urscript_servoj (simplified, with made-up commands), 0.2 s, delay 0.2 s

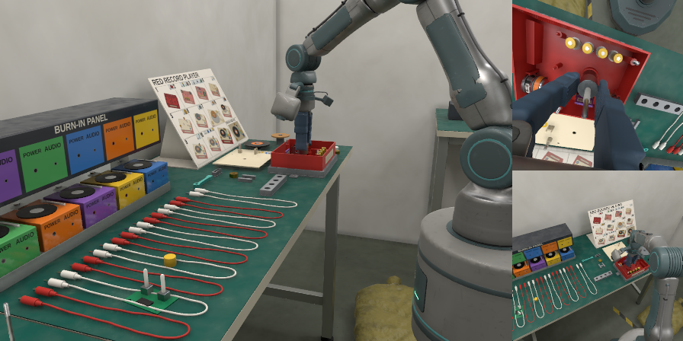R joints 32 25 99 2 58 -28, 490 -278 72, -1 4 -100, 8 100 4, 30. Torso joints 18. Base. Camera 272 995 382, 26 -92 -29, -96 -27 -1
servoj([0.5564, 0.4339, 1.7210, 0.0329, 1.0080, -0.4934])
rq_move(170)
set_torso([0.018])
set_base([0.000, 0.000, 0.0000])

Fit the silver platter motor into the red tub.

servoj([0.5601, 0.4668, 1.7379, 0.0396, 0.9691, -0.5022])
rq_move(255)
